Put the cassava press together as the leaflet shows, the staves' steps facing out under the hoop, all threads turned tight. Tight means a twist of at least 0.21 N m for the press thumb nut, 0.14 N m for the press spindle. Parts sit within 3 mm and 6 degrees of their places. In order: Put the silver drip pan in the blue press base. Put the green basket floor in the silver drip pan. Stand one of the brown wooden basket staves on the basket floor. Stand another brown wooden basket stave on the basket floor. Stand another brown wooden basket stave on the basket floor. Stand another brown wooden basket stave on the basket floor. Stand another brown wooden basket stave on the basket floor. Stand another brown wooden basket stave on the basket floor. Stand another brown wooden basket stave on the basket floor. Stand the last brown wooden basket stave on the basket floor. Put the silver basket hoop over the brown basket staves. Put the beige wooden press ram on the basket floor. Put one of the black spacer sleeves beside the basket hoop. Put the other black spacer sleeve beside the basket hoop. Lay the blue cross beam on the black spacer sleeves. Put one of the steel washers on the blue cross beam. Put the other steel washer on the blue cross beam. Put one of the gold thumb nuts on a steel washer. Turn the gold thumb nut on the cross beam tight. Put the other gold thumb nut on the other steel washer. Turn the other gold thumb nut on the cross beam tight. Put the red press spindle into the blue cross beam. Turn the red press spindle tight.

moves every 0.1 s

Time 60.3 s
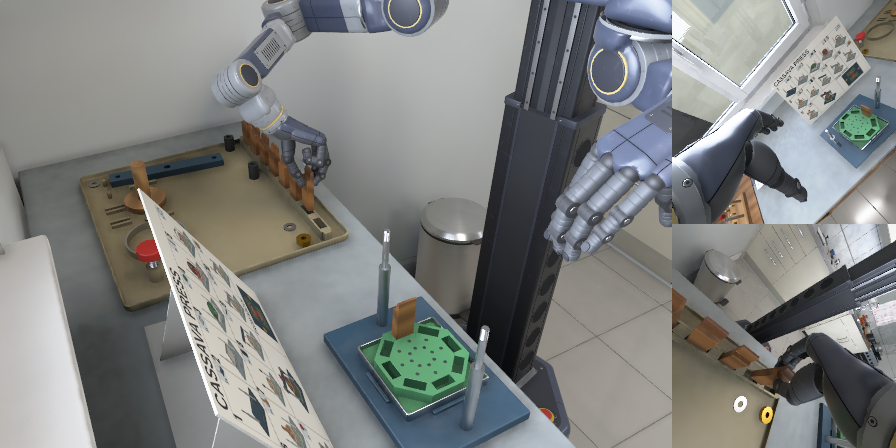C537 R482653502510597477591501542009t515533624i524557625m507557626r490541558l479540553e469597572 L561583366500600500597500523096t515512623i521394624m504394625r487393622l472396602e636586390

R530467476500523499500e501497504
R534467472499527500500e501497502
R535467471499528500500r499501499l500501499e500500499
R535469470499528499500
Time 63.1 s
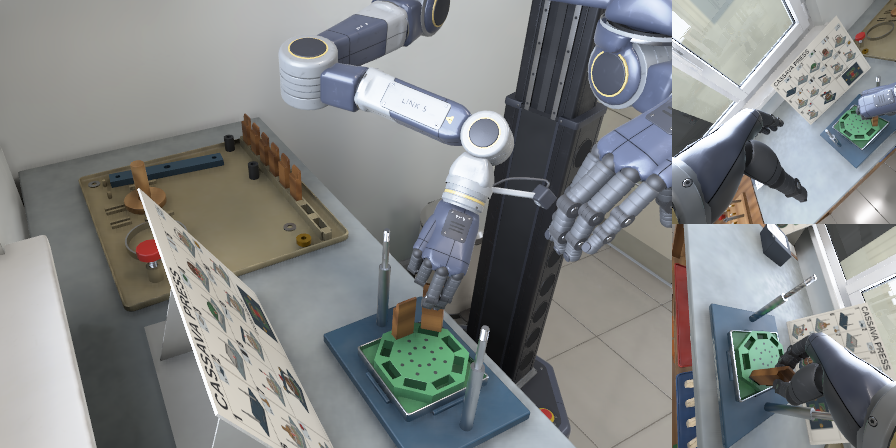C537 R531649413475597507472500404009t515533624i523557625m507557626r490542556l478542551e484589477 L561583365500600500597500523096t515512623i521394624m504394625r487393622l472396602e636586390

R500499501500501500500
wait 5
R500499502
hold
hold
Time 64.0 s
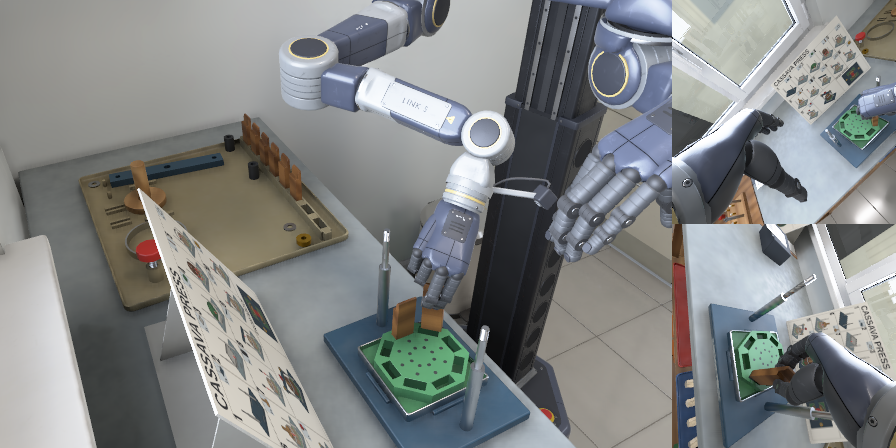C537 R531649413475597507471500404009t515533624i523557625m507557626r490542556l478542551e485589477 L561583365500600500597500523096t515512623i521394624m504394625r487393622l472396602e636586390

hold
R499500501500499501500t500514496i499493498m499492496r500501499
R499501501501499502500
R499502501501499502500
R499503501501499502500
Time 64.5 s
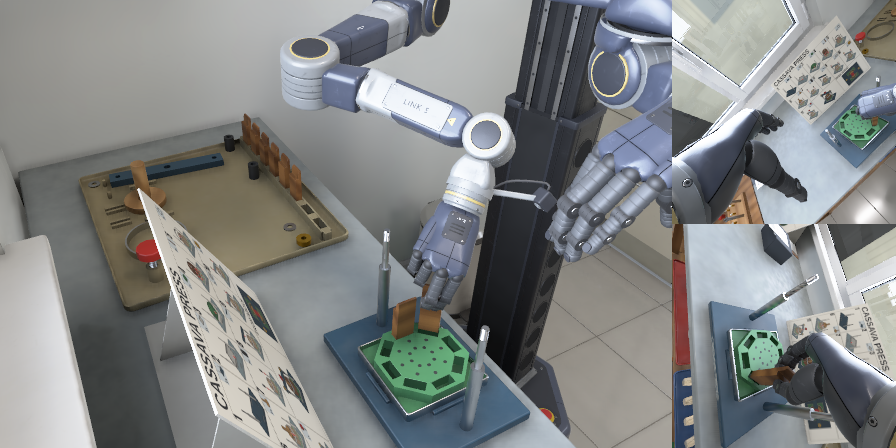C537 R530650413473596508473500404009t515533624i523557625m507557625r490543556l478542551e485589477 L561583365500600500597500523096t515512623i521394624m504394625r487393622l472396602e636586390

R499505501
R500505501e503499498
R500506502
R500508502
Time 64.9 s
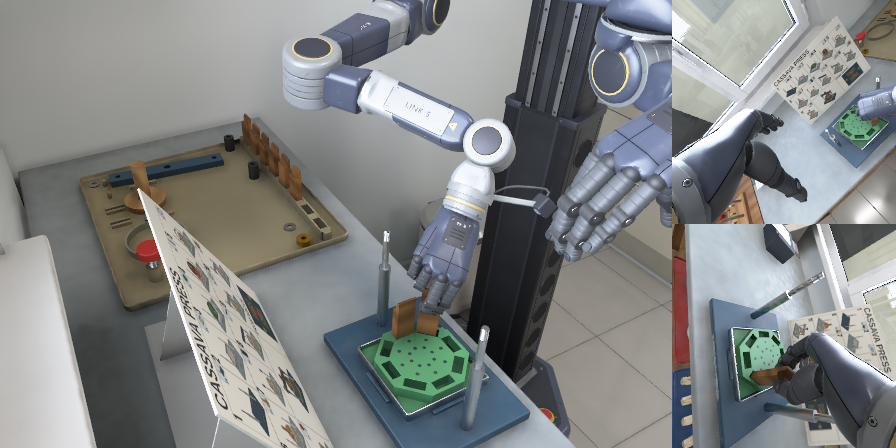C537 R530652413472596508473500404009t514533624i523557625m507557625r490543556l478542551e486589476 L562582365500600500597500523096t515512623i521394624m504394625r487393622l472396602e636586390

R499511502
R499510502
hold
R500503502
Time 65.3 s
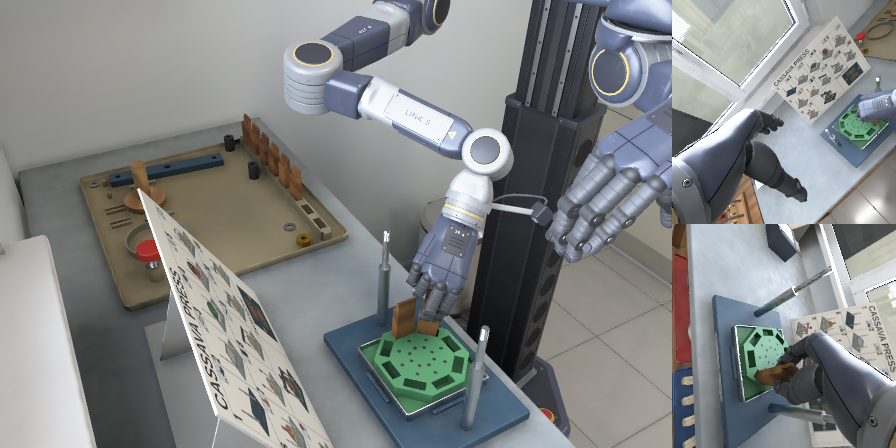C537 R530655413472596508473500404009t514533624i523557625m507556625r490543556l478542551e486591476 L561583365500600500597500523096t515512623i521394624m504394625r487393622l472396602e636586390

Rt502515495m499493497
hold
hold
R499495502
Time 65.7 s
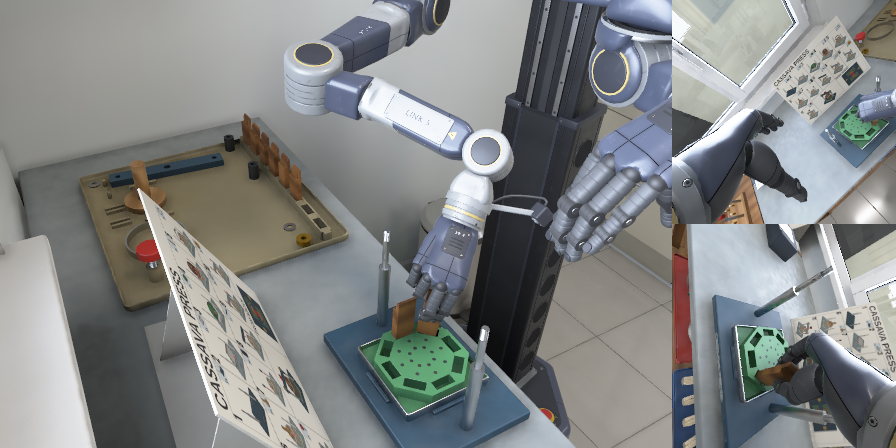C537 R530655413472596508473500404008t514533624i523557625m507557625r490543556l478542551e486591476 L562583365500600500597500523096t515512623i521394624m504394625r487393622l472396602e636586390

R499490502
R500492501
hold
R501499502
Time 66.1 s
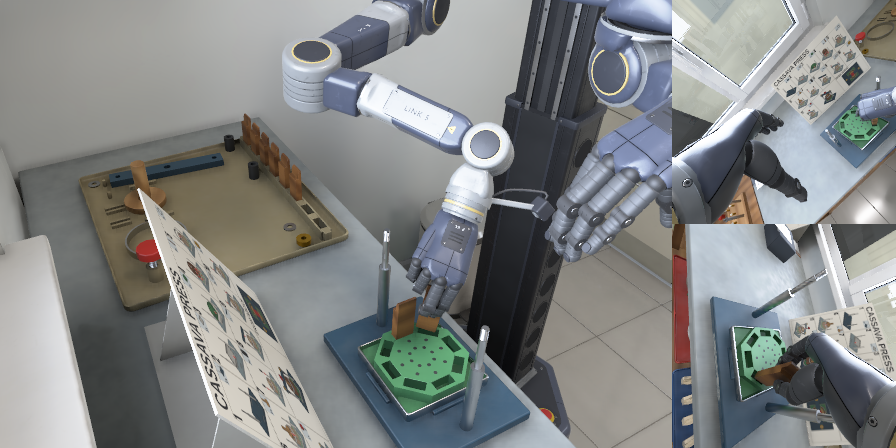C537 R530653413472596508473501404009t514533624i523557625m507557625r490543556l478542551e486590477 L561583365500600500597500523096t515512623i521394624m504394625r487393622l472396602e636586390

hold
hold
hold
R499498501500500499500
R499497501499500497500
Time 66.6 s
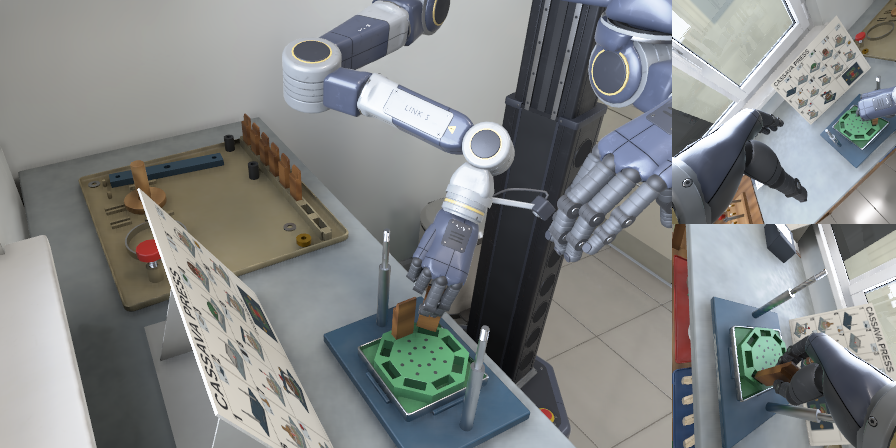C537 R530653413472596508473501404009t514533624i523557625m507557625r490543556l478542551e485590477 L561583365500600500597500523096t515512623i521394624m504394625r487393622l472396602e636586390

R498498502497500495500
R498500503497500493500
R498500503497500493500
R498499502497500494500e492501508
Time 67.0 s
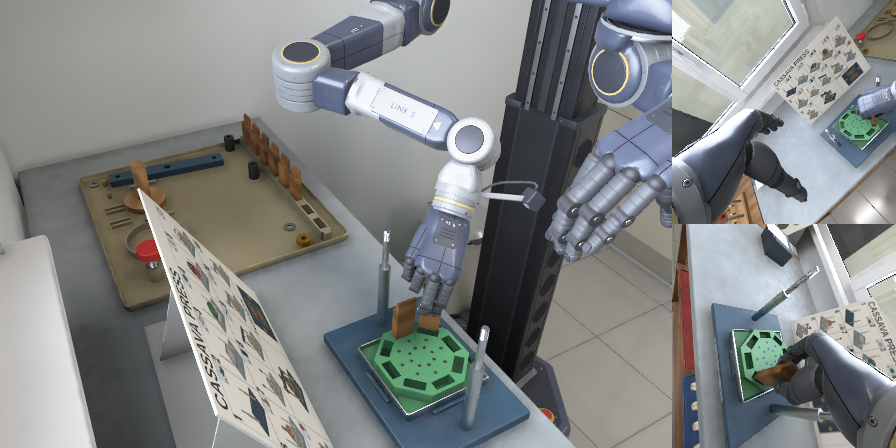C537 R529652413482598505473500404009t514533624i523557625m507557625r490543556l478542551e481592481 L561583365500600500597500523096t515512623i521394624m504394625r487393622l472396602e636586390

hold
hold
hold
hold
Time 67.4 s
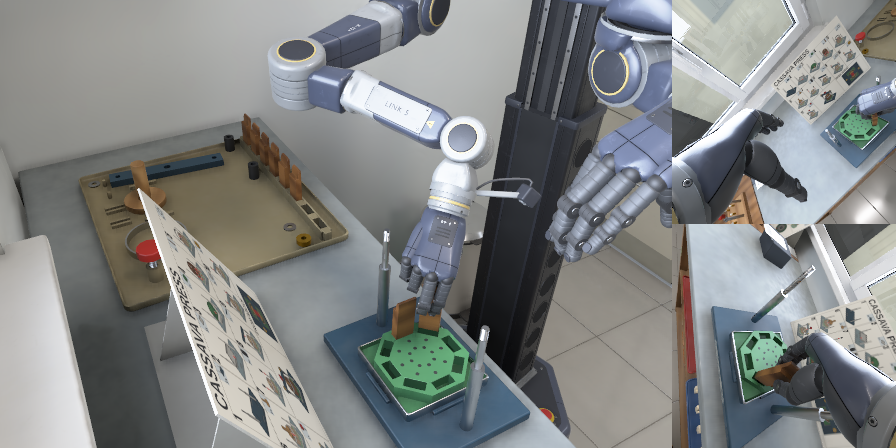C537 R529652413484599504473499404009t514533624i523557625m507557625r490543556l478542551e480592482 L562583365500600500597500523096t515512623i521394624m504394625r487393622l472396602e636586390

hold
R500503501499501500500
R500506501
R500506502
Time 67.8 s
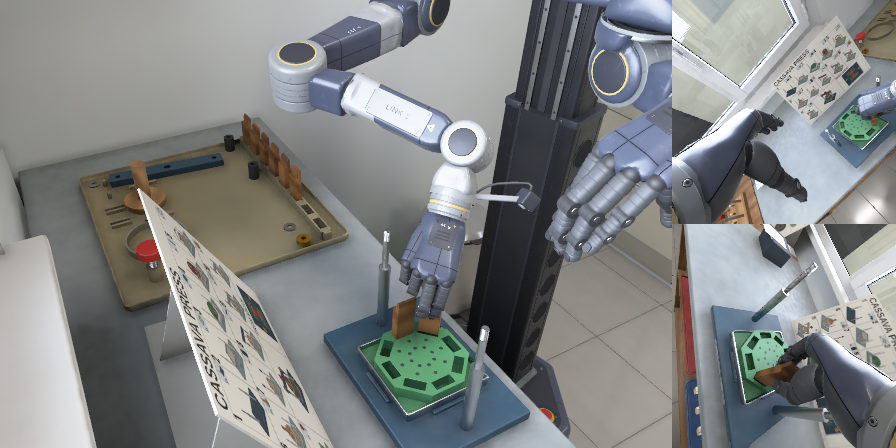C537 R529654413484599503472498404009t514533624i523557625m507557625r490543556l478542551e480593482 L561583365500600500597500523096t515512623i521394624m504394625r487393622l472396602e636586390

R500505502
R500506501
R500507501
R500508502
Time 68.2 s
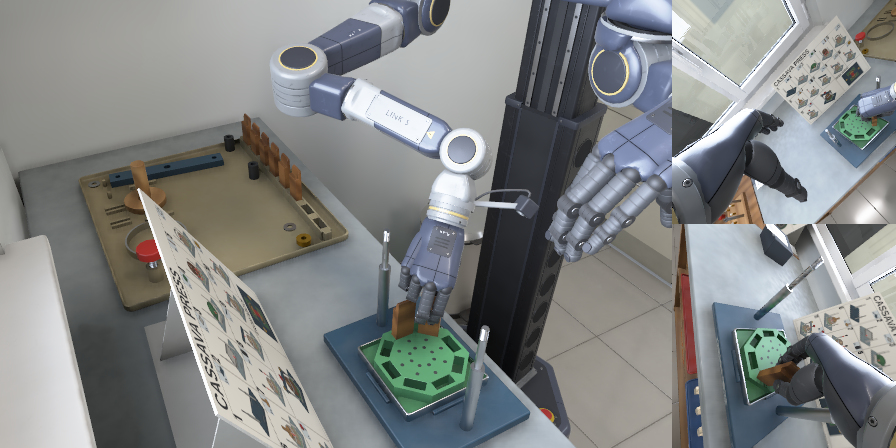C537 R529657413484599503472498404009t514533624i523557625m507557625r490543556l478542551e480595482 L561583365500600500597500523096t515512623i521394624m504394625r487393622l472396602e636586390

R500508502
hold
hold
R500501502t503515495i499493497m499493497
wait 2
Rt501508498i499496499m500496499
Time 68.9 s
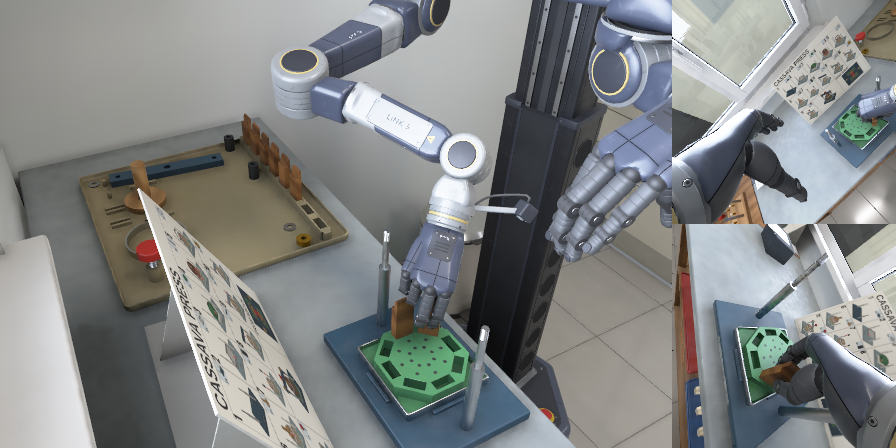C537 R529659413484599503472498404009t514533624i524557625m506557625r490543555l478542551e481596482 L561583365500600500597500523096t515512623i521394624m504394625r487393622l472396602e636586390

R500502502t499500500i500500501m501500500
Rt500498500i500501500m500501500
Rt500497500i500503500m500503500
Rt500497500i500504500m500504500
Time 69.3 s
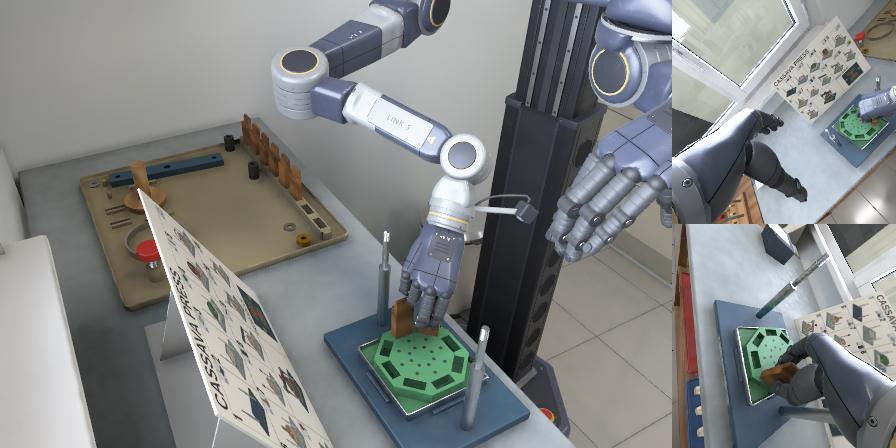C537 R529659413484599503472498404014t514530624i524559626m507559626r490543555l478542551e481596482 L562583365500600500597500523096t515512623i521394624m504394625r487393622l472396602e636586390

R499499502t501496500i500506500m500507500r500499502l500499501
R499492502t501499500r500498507l501498505
R500481502l500499503e498490499
R500466506r500497505l501498505e496481499
